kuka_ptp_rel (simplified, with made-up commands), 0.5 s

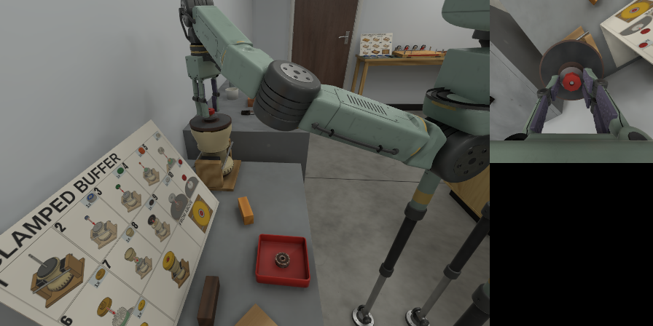R joints -10 108 74 67 79 112 158, 755 -249 246, 0 0 -100, 63 78 0, 40. Torso joints 611. Camera 620 438 470, 4 -85 -52, -100 -3 -4

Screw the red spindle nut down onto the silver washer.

PTP_REL {A1 -0.39, A2 1.56, A3 2.32, A4 -0.06, A5 -2.37, A6 -1.53, A7 -40.06}
